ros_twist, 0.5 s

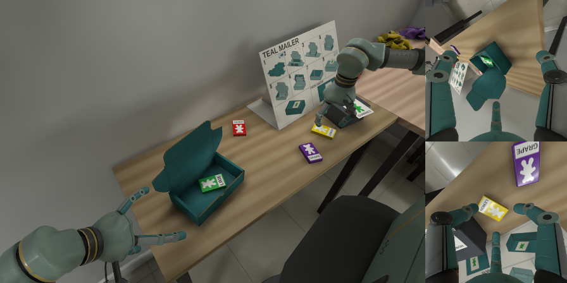R 370 -468 87, 0 0 -100, 97 24 0, 71, tips 0 -43 147, 37 22 146, -38 22 147. L 479 198 135, 3 -70 -71, 10 71 -70, 142, tips 0 82 146, 71 -41 147, -71 -41 147. Base. Camera 200 252 675, 49 -46 -74, -71 -70 -4

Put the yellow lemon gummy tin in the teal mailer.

right_twist: {linear: {x: -0.002, y: -0.006, z: -0.001}, angular: {x: 0.01, y: 0.00, z: -0.01}}
right_gripper: {position: 0.071}
right_thumb: {thumb_x: 0.000, thumb_y: 0.000, thumb_z: 0.000}
right_index: {index_x: 0.000, index_y: 0.000, index_z: 0.000}
right_middle: {middle_x: 0.000, middle_y: 0.000, middle_z: 0.000}
left_twist: {linear: {x: 0.001, y: 0.000, z: 0.000}, angular: {x: 0.00, y: 0.00, z: 0.00}}
left_gripper: {position: 0.142}
left_thumb: {thumb_x: 0.000, thumb_y: 0.000, thumb_z: 0.000}
left_index: {index_x: 0.000, index_y: 0.000, index_z: 0.000}
left_middle: {middle_x: 0.000, middle_y: 0.000, middle_z: 0.000}
cmd_vel: {linear: {x: 0.000, y: 0.000}, angular: {z: 0.000}}
